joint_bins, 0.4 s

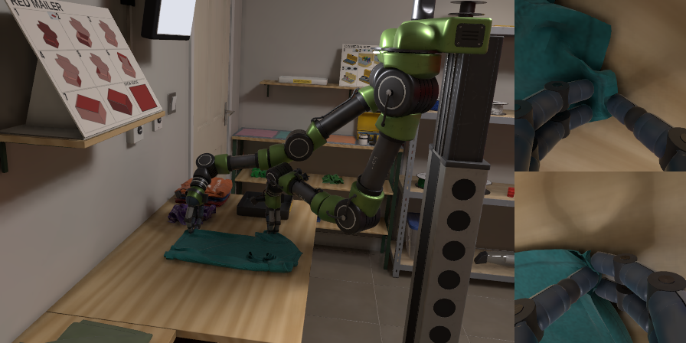R joints -4 44 36 52 -72 90, 720 -63 23, 5 19 -98, -17 -97 -19, 0, tips 0 -10 144, 12 1 146, -12 2 145. L joints -42 12 90 16 -65 154, 448 -149 18, 0 0 -100, 41 -91 0, 10, tips 0 14 146, 12 -14 146, -12 -13 147. Torso joints 610. Base. Camera 254 1455 678, 15 -95 -27, -98 -17 4

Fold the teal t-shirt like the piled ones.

128 128 128 128 128 128 0 128 128 128 128 128 128 128 128 128 128 128 128 128 128 128 0 128 124 128 128 130 128 128 132 128 128 128 128 128
